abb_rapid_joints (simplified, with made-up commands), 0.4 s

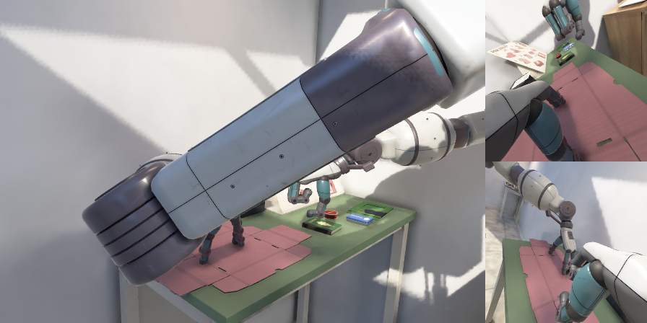R joints 42 63 -64 122 45 -31 20, 520 -138 915, 14 22 -97, 69 67 25, 4, tips 24 27 134, 30 52 80, 7 50 80. L joints 54 33 -65 85 81 -56 -48, 642 30 821, 2 -2 -100, -11 99 -2, 119, tips 22 10 152, 30 -130 154, 6 -133 154. Torso joints 565. Base. Camera -67 669 1267, 69 -69 -21, -70 -71 3
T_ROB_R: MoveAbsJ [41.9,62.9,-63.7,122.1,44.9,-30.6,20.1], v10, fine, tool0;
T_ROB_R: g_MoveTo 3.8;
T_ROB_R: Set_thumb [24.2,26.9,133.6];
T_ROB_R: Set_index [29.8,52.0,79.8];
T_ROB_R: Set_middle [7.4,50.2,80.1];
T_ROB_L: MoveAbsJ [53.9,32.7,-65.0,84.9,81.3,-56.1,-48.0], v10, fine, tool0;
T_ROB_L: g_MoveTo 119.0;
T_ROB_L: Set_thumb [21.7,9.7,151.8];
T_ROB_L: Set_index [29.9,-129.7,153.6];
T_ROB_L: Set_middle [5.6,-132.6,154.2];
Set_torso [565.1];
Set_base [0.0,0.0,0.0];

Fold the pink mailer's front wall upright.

T_ROB_R: MoveAbsJ [54.6,64.8,-77.3,116.5,86.9,-20.8,-25.3], v150, fine, tool0;
T_ROB_R: g_MoveTo 3.6;
T_ROB_R: Set_thumb [24.2,27.0,133.5];
T_ROB_R: Set_index [29.8,52.0,80.1];
T_ROB_R: Set_middle [7.7,50.1,79.7];
T_ROB_L: MoveAbsJ [54.7,31.8,-66.4,83.7,79.5,-57.6,-46.5], v30, fine, tool0;
T_ROB_L: g_MoveTo 105.2;
T_ROB_L: Set_thumb [22.6,6.7,152.8];
T_ROB_L: Set_middle [5.6,-125.0,157.0];
Set_torso [563.8];
Set_base [-0.1,0.1,0.0];
